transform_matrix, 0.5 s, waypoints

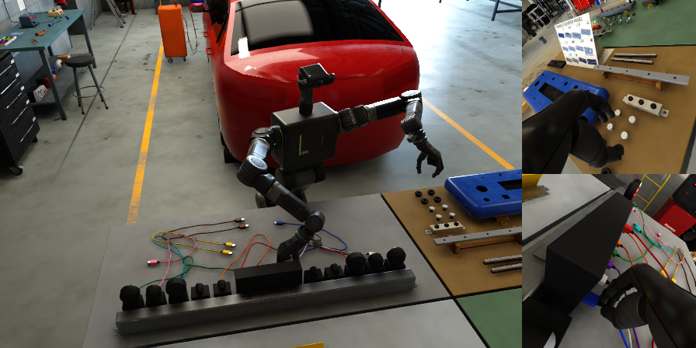R 538 -359 45, 12 -5 -99, -26 -97 2, 0, tips 13 39 124, 24 53 126, 6 53 125, -10 42 58, -22 41 53. L 437 365 220, 8 -10 -99, -77 -63 0, 44, tips 15 -17 125, 23 -76 126, 7 -76 125, -10 -40 66, -21 -39 59. Base. Camera 1497 -852 1191, -77 32 -55, 40 92 -3
right matrix: 0.958 -0.257 0.124 0.538 -0.252 -0.966 -0.049 -0.359 0.133 0.016 -0.991 0.045; gripper: 0.000; thumb: 0.013 0.039 0.124; index: 0.024 0.053 0.126; middle: 0.006 0.053 0.125; ring: -0.010 0.042 0.058; little: -0.022 0.041 0.053
left matrix: 0.629 -0.773 0.084 0.437 -0.766 -0.634 -0.103 0.365 0.133 0.001 -0.991 0.220; gripper: 0.044; thumb: 0.015 -0.017 0.125; index: 0.023 -0.076 0.126; middle: 0.007 -0.076 0.125; ring: -0.010 -0.040 0.066; little: -0.021 -0.039 0.059
base: 0.000 0.000 0.000

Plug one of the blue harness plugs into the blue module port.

right matrix: 0.959 -0.251 0.128 0.541 -0.247 -0.968 -0.048 -0.357 0.135 0.014 -0.991 0.045; gripper: 0.045; thumb: 0.015 0.017 0.124; index: 0.024 0.077 0.125; middle: 0.007 0.077 0.125; ring: -0.010 0.040 0.066; little: -0.021 0.040 0.058
left matrix: 0.629 -0.773 0.084 0.439 -0.766 -0.634 -0.103 0.366 0.133 0.001 -0.991 0.219; thumb: 0.015 -0.016 0.124
